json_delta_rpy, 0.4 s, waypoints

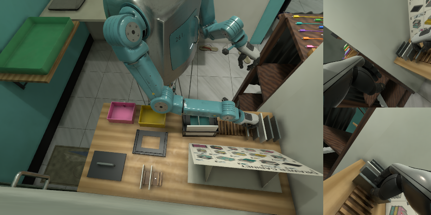R 540 -36 61, 19 11 -98, 84 49 22, 3, tips 15 38 124, 21 55 125, 4 56 125. L 391 152 227, 8 7 -99, -96 -25 -9, 16, tips 15 -31 124, 21 -62 125, 4 -62 125. Base. Camera 420 -530 878, -32 36 -88, 81 58 -6

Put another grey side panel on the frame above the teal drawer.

{"right": {"position": {"x": -0.9, "y": -0.3, "z": 4.4}, "rotation": {"roll": -0.1, "pitch": 0.0, "yaw": 0.0}, "grip": 0.00, "thumb": {"thumb_x": 1.8, "thumb_y": 15.8, "thumb_z": -5.8}, "index": {"index_x": -1.2, "index_y": -9.5, "index_z": -3.3}, "middle": {"middle_x": 0.0, "middle_y": -5.0, "middle_z": -2.0}}, "left": {"position": {"x": -0.5, "y": 0.0, "z": 0.1}, "thumb": {"thumb_x": 0.1, "thumb_y": 0.2, "thumb_z": 0.0}, "index": {"index_x": 0.0, "index_y": 0.0, "index_z": -0.7}, "middle": {"middle_x": 0.0, "middle_y": -0.2, "middle_z": 0.1}}}
